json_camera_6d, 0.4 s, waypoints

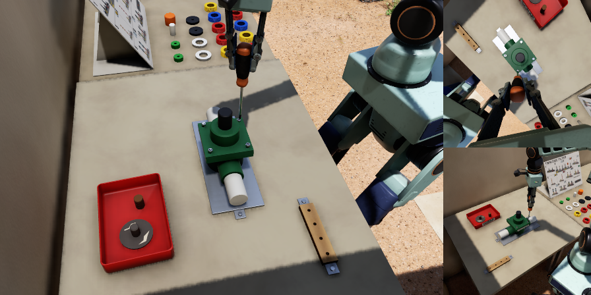R 45 -183 777, 0 67 74, -98 -15 13, 30. Base. Camera 717, 1 -67 -74
{"arm": {"position": [0.045, -0.183, 0.777], "rotation": [-0.201, 0.728, -0.655, -0.980, -0.149, 0.135], "gripper": 0.030}, "base": [0.000, 0.000, 0.000]}

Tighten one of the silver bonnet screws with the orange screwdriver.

{"arm": {"position": [0.042, -0.179, 0.780], "rotation": [-0.899, 0.323, -0.296, -0.438, -0.670, 0.599], "gripper": 0.000}, "base": [0.000, 0.000, 0.000]}
